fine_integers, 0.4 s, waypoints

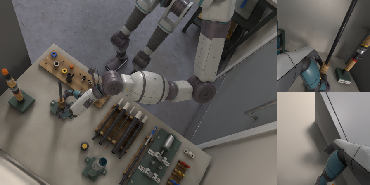R 586 -191 1483, 54 72 -43, 84 -48 25, 119, tips 21 -14 152, 30 130 154, 6 130 155. L 723 31 846, 34 -68 -65, -90 -43 -3, 20, tips 24 -30 133, 25 -86 135, 9 -54 92. Camera 930 294 1957, -41 -4 -91, -62 74 25
58556,-19106,148283,-19720,-13684,-14434,11900,2131,-1355,15192,2994,12956,15361,575,13025,15452,72277,3066,84580,21263,-13629,10005,2025,2416,-2959,13344,2526,-8604,13472,853,-5446,9151

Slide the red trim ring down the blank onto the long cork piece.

58538,-19092,148305,-19721,-13684,-14435,11900,2125,-1353,15192,2996,12954,15362,572,13023,15453,68848,7518,85418,21497,-13603,9938,2012,2425,-2944,13344,2525,-8576,13458,854,-5464,9286
